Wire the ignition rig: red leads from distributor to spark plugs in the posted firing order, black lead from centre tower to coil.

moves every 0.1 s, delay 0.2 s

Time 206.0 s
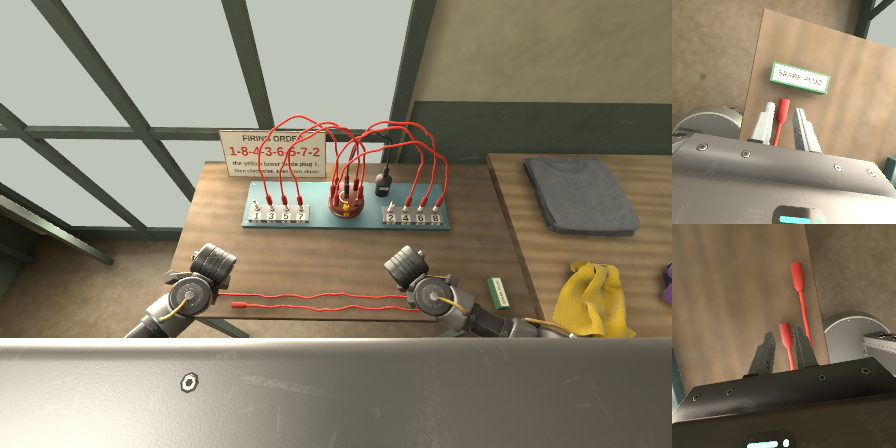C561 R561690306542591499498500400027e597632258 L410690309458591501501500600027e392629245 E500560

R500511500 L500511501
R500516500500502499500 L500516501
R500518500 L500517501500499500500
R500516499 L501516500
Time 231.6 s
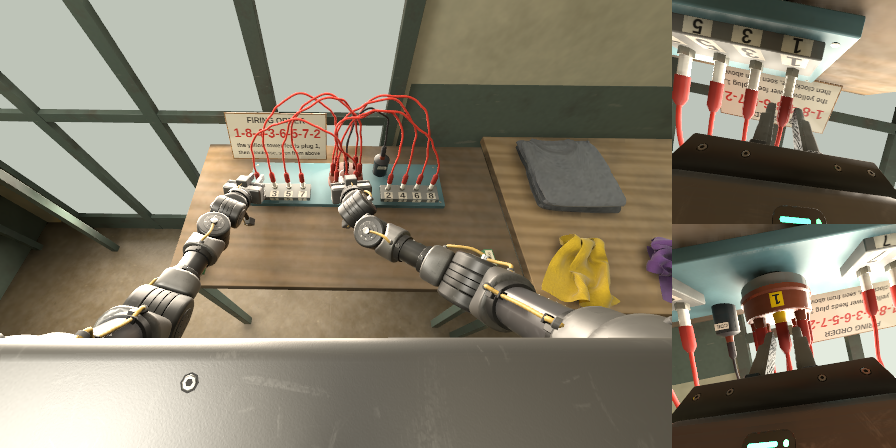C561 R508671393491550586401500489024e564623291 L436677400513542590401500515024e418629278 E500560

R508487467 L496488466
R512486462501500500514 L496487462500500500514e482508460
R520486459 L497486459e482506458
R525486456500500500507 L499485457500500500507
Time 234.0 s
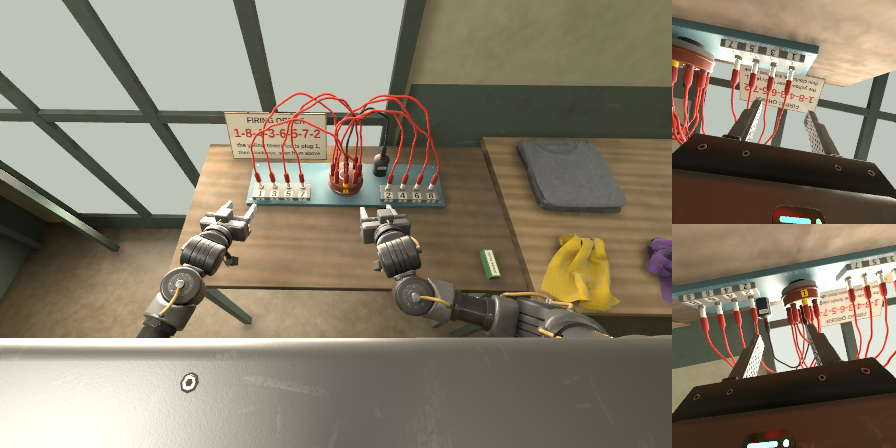C561 R527657355491550586401500489060e593629272 L434664363513542590401500515060e404634240 E500560

done
